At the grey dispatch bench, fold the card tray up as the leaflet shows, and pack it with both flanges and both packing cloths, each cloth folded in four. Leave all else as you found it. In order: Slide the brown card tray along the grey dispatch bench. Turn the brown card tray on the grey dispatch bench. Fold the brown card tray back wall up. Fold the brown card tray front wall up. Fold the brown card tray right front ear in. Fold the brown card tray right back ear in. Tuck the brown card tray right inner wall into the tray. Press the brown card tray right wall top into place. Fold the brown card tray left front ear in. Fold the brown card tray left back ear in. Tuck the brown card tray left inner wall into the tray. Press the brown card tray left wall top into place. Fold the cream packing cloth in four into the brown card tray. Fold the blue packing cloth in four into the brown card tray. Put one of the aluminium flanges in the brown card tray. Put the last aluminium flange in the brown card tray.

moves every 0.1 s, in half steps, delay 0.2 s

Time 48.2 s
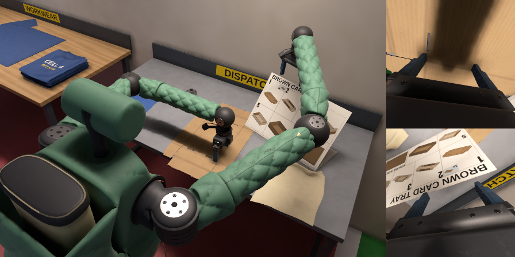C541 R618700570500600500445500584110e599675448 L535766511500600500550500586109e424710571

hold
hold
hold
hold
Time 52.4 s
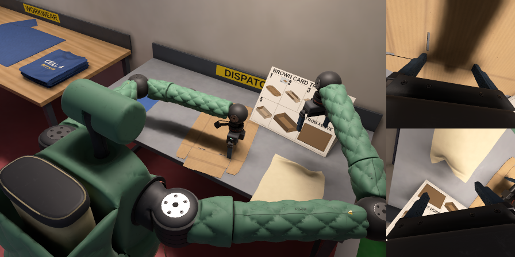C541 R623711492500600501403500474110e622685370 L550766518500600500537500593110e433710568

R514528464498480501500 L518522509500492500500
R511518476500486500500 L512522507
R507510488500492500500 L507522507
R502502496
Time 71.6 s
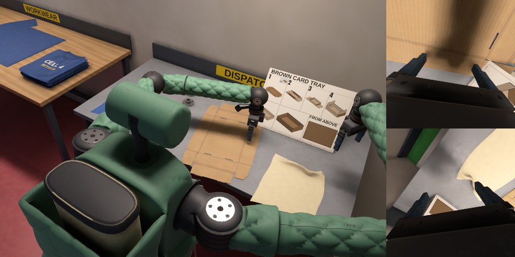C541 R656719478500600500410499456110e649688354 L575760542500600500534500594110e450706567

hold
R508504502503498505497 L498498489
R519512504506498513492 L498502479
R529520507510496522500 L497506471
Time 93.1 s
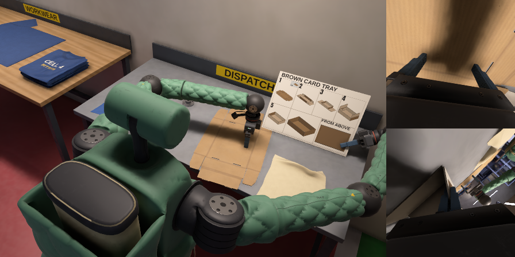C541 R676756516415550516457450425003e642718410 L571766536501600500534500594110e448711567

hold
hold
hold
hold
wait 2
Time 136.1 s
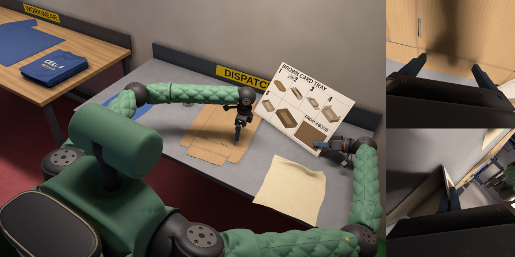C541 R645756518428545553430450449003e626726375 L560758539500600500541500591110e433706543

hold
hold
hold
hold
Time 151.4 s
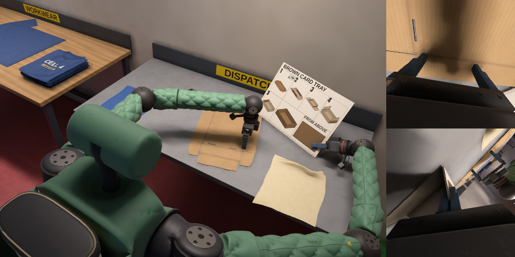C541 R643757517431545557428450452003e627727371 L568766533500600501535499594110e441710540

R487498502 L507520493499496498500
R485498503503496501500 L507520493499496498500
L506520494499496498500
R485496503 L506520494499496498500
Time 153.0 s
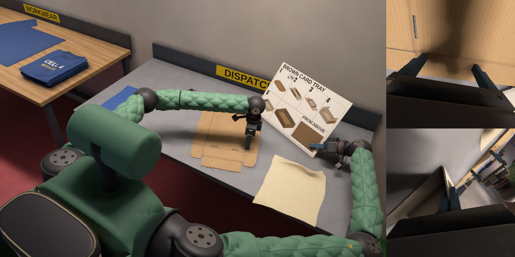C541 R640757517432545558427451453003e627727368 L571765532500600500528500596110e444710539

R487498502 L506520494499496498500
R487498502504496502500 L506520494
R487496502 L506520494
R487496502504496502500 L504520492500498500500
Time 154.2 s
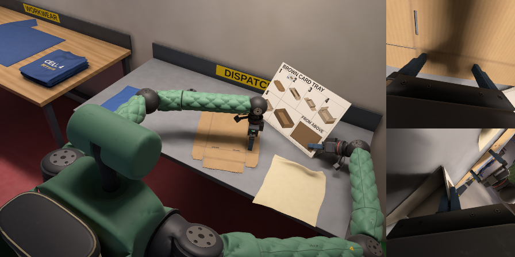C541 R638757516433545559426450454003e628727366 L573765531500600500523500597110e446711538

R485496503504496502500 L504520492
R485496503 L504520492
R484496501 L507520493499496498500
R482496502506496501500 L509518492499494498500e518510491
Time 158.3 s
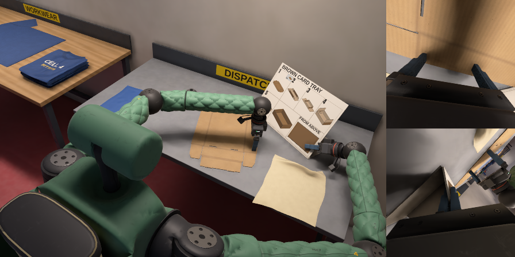C541 R634757515436545562424451457003e629726361 L576766531498600500512500599110e450710537

L508520494
R469496508
R469496508 L508520494501498497500
R468496509504496502500
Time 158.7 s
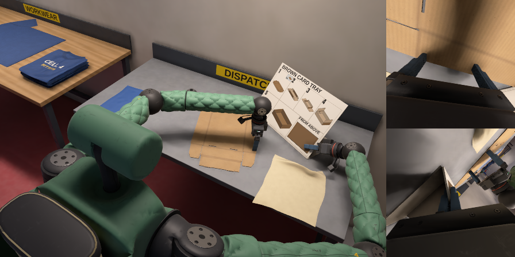C541 R634757515437545563424451458003e629726360 L577766531499600500511500599110e450710536

L509520496
R466496511 L511520495
L511520495499496496500
R469498511 L510520493499496496500
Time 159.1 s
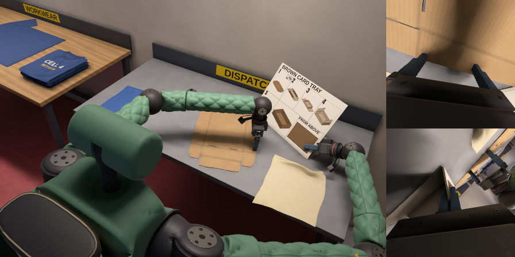C541 R633757515437545563423451458003e629726360 L577765531498600500510500599110e451710536

R471496510 L508520494
R469496508504496502500 L508520494
R468496509 L508520494499498496500
hold
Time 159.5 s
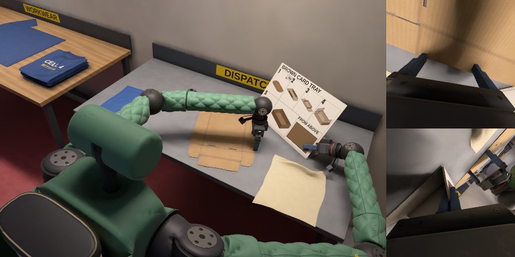C541 R632757515437545563423451459003e629727359 L577766531498600500509500600110e451710536

R468496509 L509520496
R466496511
R466496511504496502500 L509520496499498496500
R468496509 L510520493
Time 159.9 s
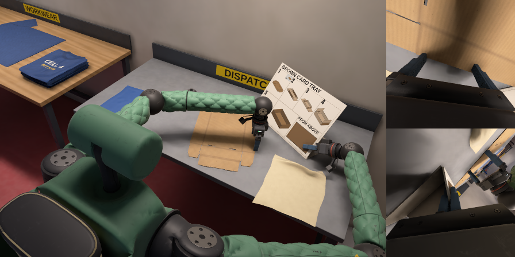C541 R632757515437545564423451459003e629727359 L578766531498600500508500600110e451710536

L510520493499498496500
R468498509
L508520494499498496500
R466496511 L508520494
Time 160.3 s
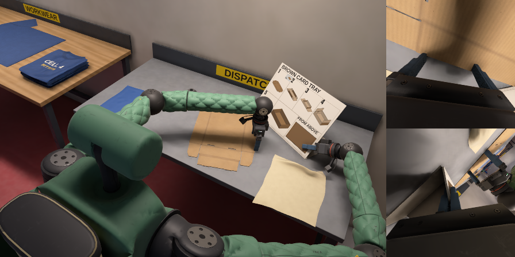C541 R631757515438545564423451460003e629727358 L578766531498600500507500600110e452710536

R466496511
R466496511503496501500 L510520493499498496500
R466498511 L511520495
R466498511 L511520495498498494500
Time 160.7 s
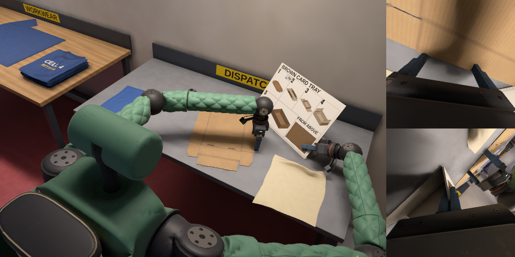C541 R631757515438545564423451460003e629727358 L578766531498600500506500600110e452710536

R468498509 L508520494498498494500
R472496509
R472496509 L506516491
L509516492492504496500
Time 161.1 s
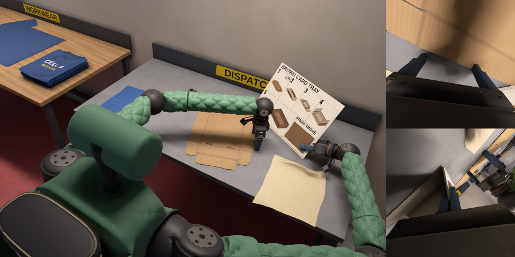C541 R629757515439545565422451461003e629727357 L579766532499600504503497600110e452710535

R477496508503494501500
R476496507 L506516491492504498500
hold
L507516493493502497500
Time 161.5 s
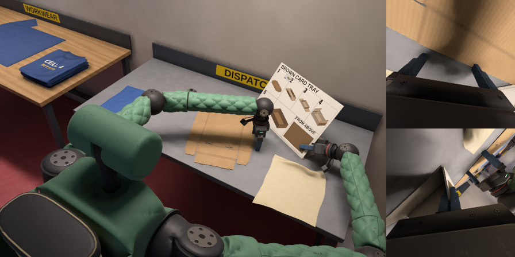C541 R628757515439545566422451461003e629727357 L579766532499600503502497600110e453710535

R477496508
L507516493492504496500
L506516491
hold
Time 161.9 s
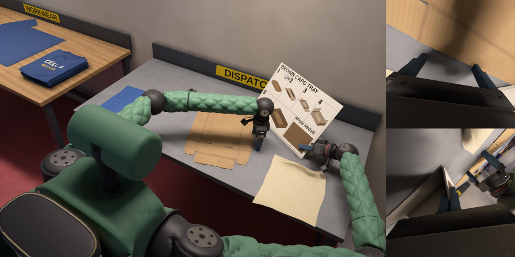C541 R628757515439545566422451462003e629727356 L579766532498600503501497600110e453710535

hold
R480496506 L504514492495504496500
R482496505503494501500 L503512493496502498500
R484496506 L502508496497502499500
R491496504503496501500 L499502498499500498500
R492496503 L497492499
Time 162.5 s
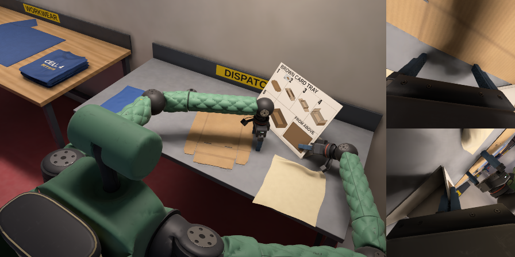C541 R627757515439545566422451462003e629727356 L579766532498600504500496600110e453710535

R493496500503498501500 L496484501499500498500
R496496498503500501500 L492480503
R499496498502502499500 L491482504499502498500
R501498497 L486490504499506498500
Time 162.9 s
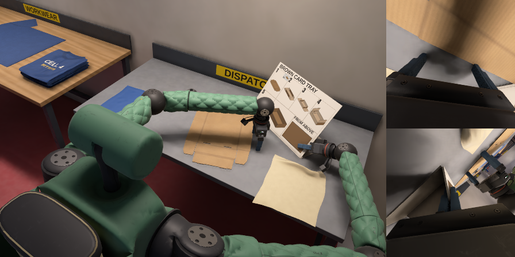C541 R626757516439544565422450461003e629727356 L579765532498600504500496600110e453709535

R502498499501504497500 L483496507499510498500e498500501
R503498498 L478498507497514499500
R503498498502504499500 L477498508497518499500
R503498498 L475500509497520499500
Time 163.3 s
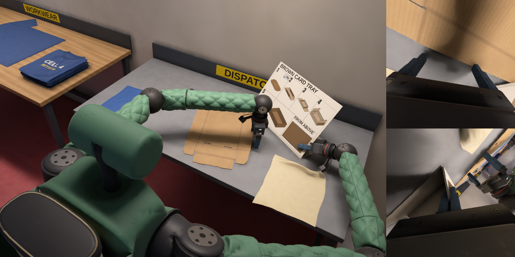C541 R626757516439544566422450462003e629727356 L577763533499600503504497600110e450708537

R503498498501504497500 L473500511497520499500
L477500508497518499500
L482500505499514498500
L488498503
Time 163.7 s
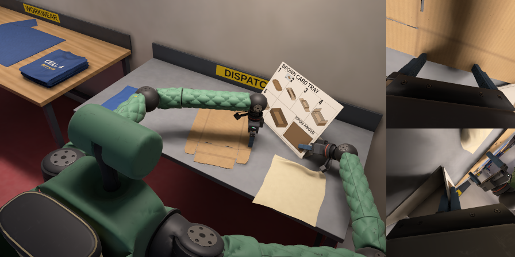C541 R627757515440544567422450463003e629727355 L572763535500600501518499598110e445708539

L494498502500502500500
hold
hold
hold
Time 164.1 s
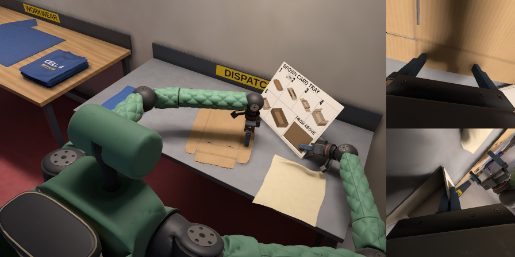C541 R628757515441544567421450463003e629727355 L570764536500600500524500597110e442709540

R497498499502502499500
hold
hold
L497500499
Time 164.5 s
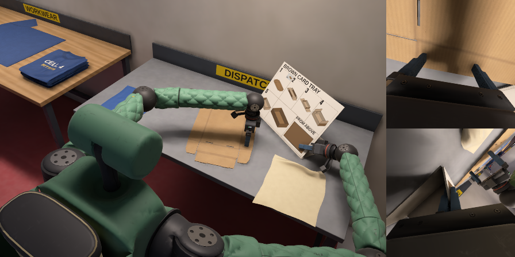C541 R628757515441545567421450464003e629727355 L570764536500600500524500597110e443709540

L497502499
L497504499
R498498501 L499506498
L499508498
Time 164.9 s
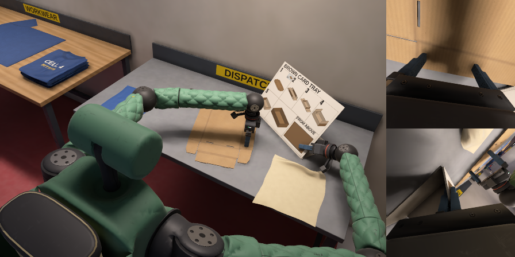C541 R628757515441545567421450464003e629727355 L570764536500600500524500597110e443709540

L497512499
L497516499
L497522499
L497524499
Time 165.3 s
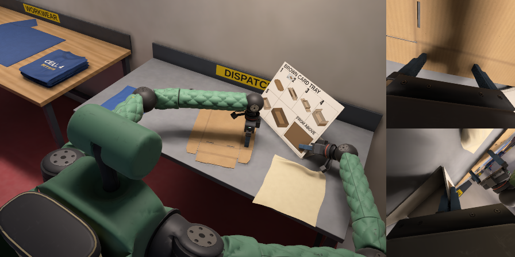C541 R628757515441545567421450464003e629727355 L570765536500600500525500597110e443710539

L497526499
hold
hold
hold
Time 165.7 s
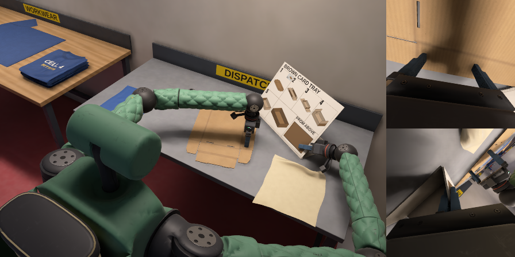C541 R627757515442545567421450465003e629727355 L570765536501600500524500597110e443710539

hold
hold
hold
hold
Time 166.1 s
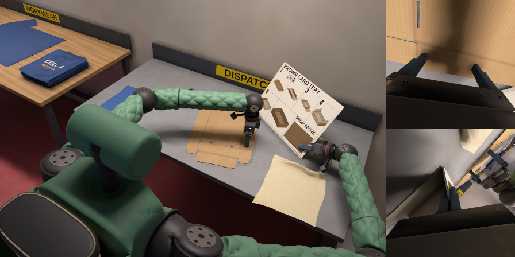C541 R628757515442545567421450465003e629727355 L570765536501600500524500597110e443710539

R499496498504500499500
hold
hold
R497496499
hold
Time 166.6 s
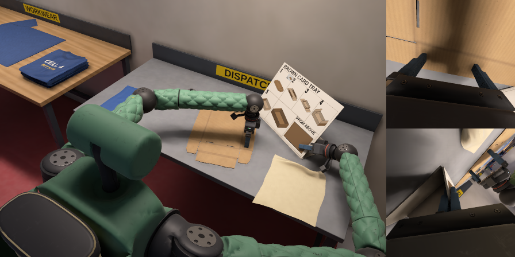C541 R628757515442545567421450465003e629727355 L570766536501600500524500597110e443710539

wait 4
L497520499
L497522499
L497524499
L497528499
hold
L497530499
hold
hold
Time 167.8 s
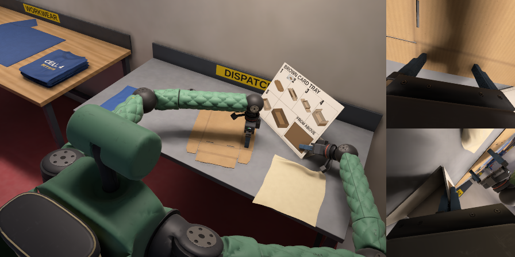C541 R628757515442545568421450465003e629727355 L570766536501600500525500597110e443711539

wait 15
L497526499
L497522499
L497516499
L497508499
R496496501 L498498501e514498496
L499490503
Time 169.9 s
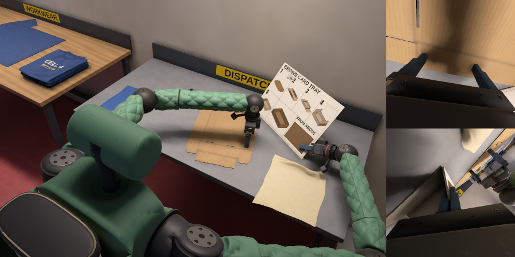C541 R628757515442545568421450465003e629727355 L570766536500600500525500597110e443711539

L502486506
L505486511
R496498498 L509490521
L513496527
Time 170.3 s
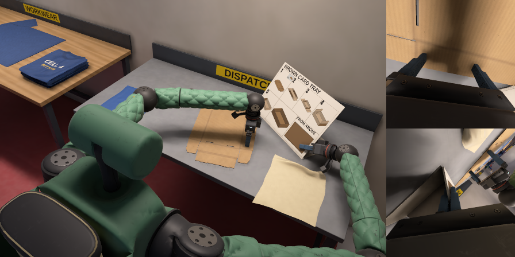C541 R628757515442544568421450464003e629727354 L571764537500600500525500597110e443709539

L518498538
L523498545500502500500
R497498499 L526498550
L527498552e552498477
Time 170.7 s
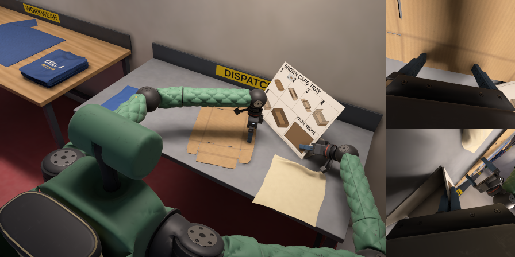C541 R628757515441544568421450464003e629727354 L575764544500600500525500597110e447708538

L523498545e550496478
L518498534
L508500519
L502498506
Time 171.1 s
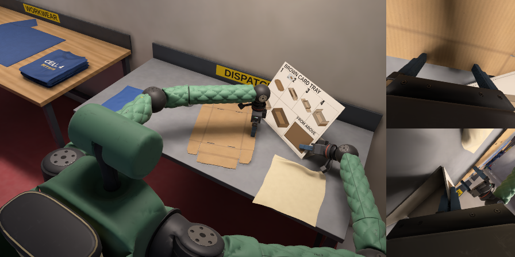C541 R628757515441545568421450464003e629727354 L580764554499600500525500597110e454706535

hold
hold
hold
hold
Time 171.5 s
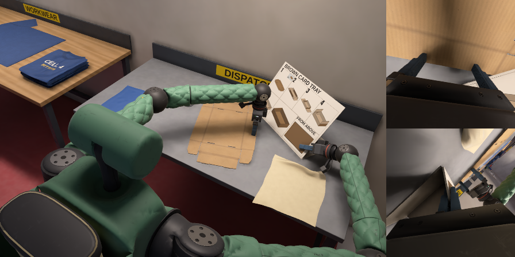C541 R628757515441545568421450464003e629727354 L581764556500600500525500597110e456706534

hold
L499496498
hold
hold
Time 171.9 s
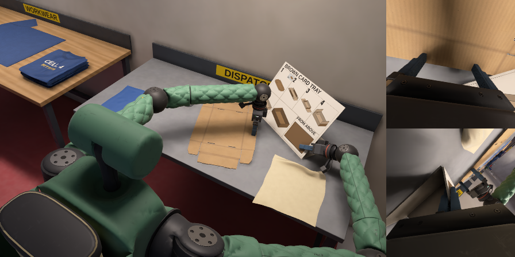C541 R628757515441545568421450464003e629727354 L581764556500600500525500597110e456706534

hold
hold
hold
L497500499
L497504499
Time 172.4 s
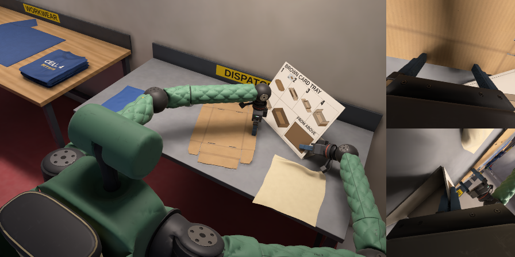C541 R628757515442545568421450464003e629727354 L582764556500600500525500597110e456706534

L497508499
L496512498
L496518498
L497522499500502500500
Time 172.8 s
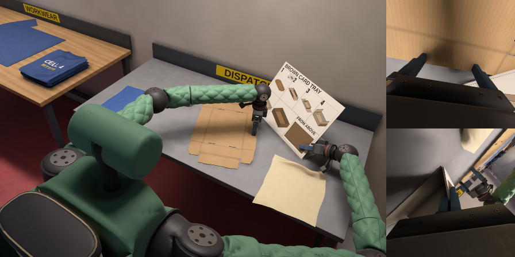C541 R628757515442545568421450465003e629727354 L582764556500600500525500597110e456707534

L497526499
L497528499
L496528498
R500496500 L496526498
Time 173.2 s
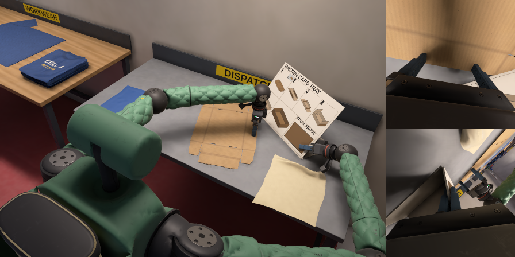C541 R628757515442546567420450465003e629727354 L582765556501600500525500597110e456708534

hold
hold
hold
hold
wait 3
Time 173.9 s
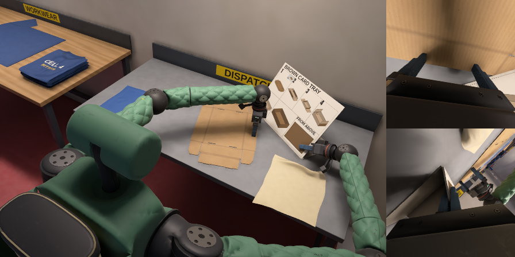C541 R628757515442545568420450465003e629727355 L582766556501600500525500597110e456708534

hold
hold
hold
hold
hold
hold
hold
hold
hold
hold
L494522499
L494520499
L496518498
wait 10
L497516499
L497514499
L497512499
hold
hold
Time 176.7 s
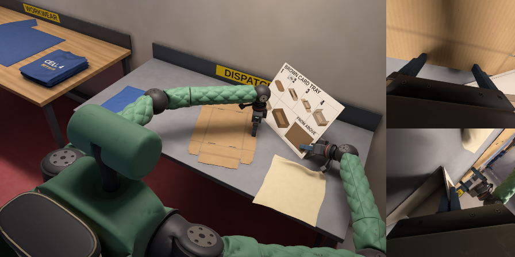C541 R628757515442545568420450465003e629727354 L582766556501600500525500597110e456708534

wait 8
L496510498
L496508498
hold
hold
L497506499
hold
hold
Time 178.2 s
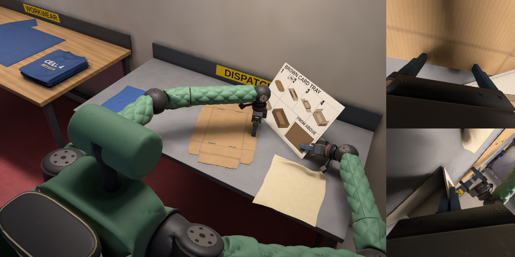C541 R628757515442545568420450465003e629727354 L582766556501600500526500597110e456708534

hold
hold
hold
hold
hold
hold
L497504499
L497502499
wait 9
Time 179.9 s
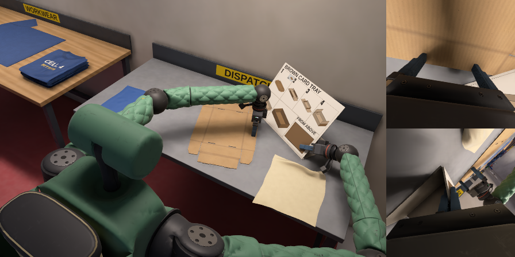C541 R628757515442545568420450465003e629727354 L582765556500600500526500596110e456708534

hold
hold
hold
hold
L497500499
L497498499
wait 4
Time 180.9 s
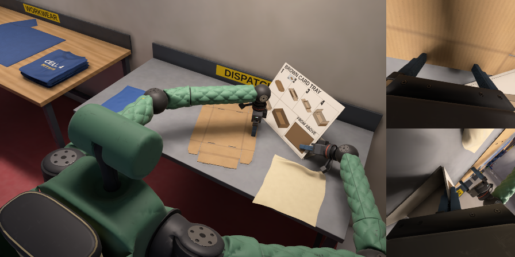C541 R628757515442545568420450465003e629727354 L581765556500600500526500596110e456708534

hold
hold
hold
hold
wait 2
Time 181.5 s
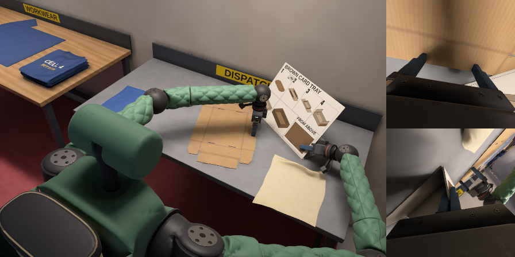C541 R628757515442545568421450465003e629727354 L581765556500600500527500596110e456708534

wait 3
L499498498
L499494498
hold
hold
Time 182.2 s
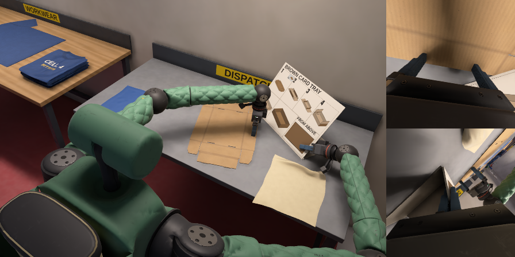C541 R628757515442544568421450465003e629727354 L581765556500600500526500596110e456708534

hold
hold
hold
hold
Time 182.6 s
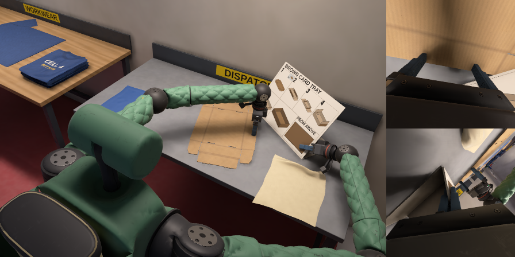C541 R628757515442544568421450465003e629727354 L582764556500600500526500597110e456707534

hold
hold
hold
hold
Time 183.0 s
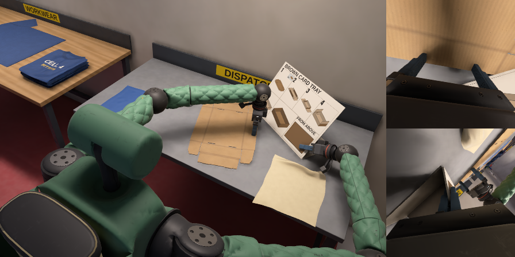C541 R628757515442544568421450465003e629727354 L582764556500600500526500597110e456707534

hold
hold
hold
hold
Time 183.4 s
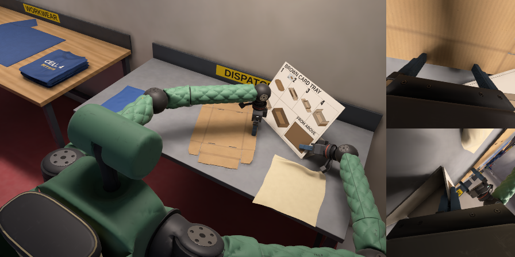C541 R628757515442544568421450464003e629727354 L582764556500600500526500597110e456707534

hold
hold
hold
hold
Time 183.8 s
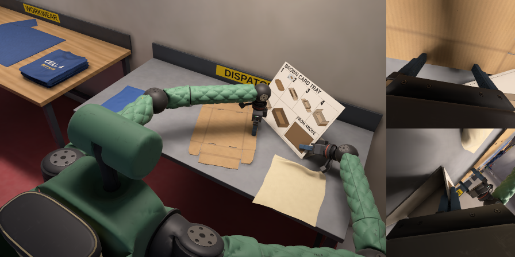C541 R628757515442545568421450464003e629727354 L582764556500600500526500597110e456707534

hold
hold
hold
hold
hold
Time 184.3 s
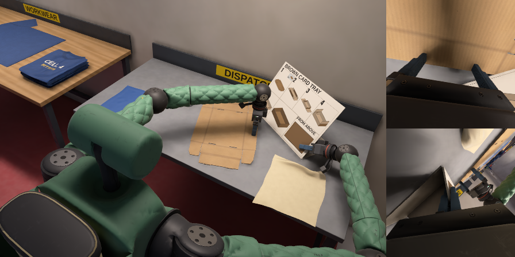C541 R628757515442545568421450464003e629727354 L582764556500600500526500597110e456707534

hold
hold
hold
hold
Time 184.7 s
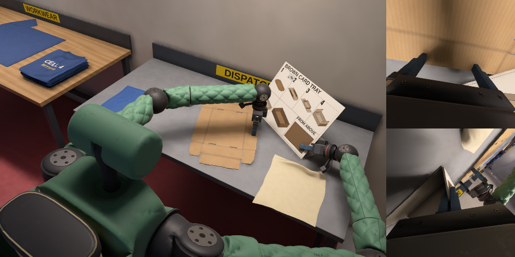C541 R628757515442545568421450464003e629727354 L582764556500600500526499597110e456707534

hold
hold
hold
hold
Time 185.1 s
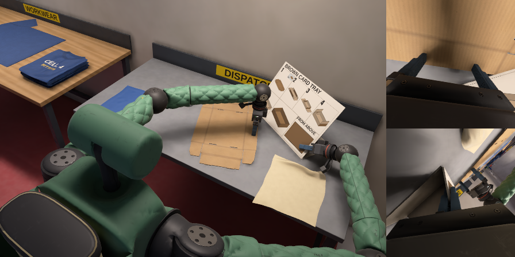C541 R628757515442545568421450464003e629727354 L582764556500600500526499597110e456707534

hold
hold
hold
hold
